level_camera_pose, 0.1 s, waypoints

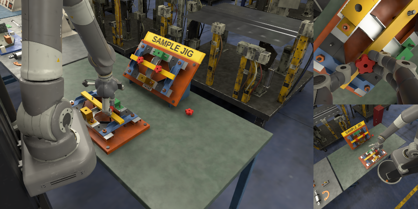R -205 698 907, 0 99 14, 10 -14 99, 33, tips 0 -31 176, 30 13 179, 0 26 178, -30 124 157. Base. Camera 812, 1 60 80, 100 -1 0
R449675477500599514510486599033t500500500i500500500m500500500r500500500 B500500500

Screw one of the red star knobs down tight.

R448675476508599512557486581014t500524491i500480490m500480493r500490508
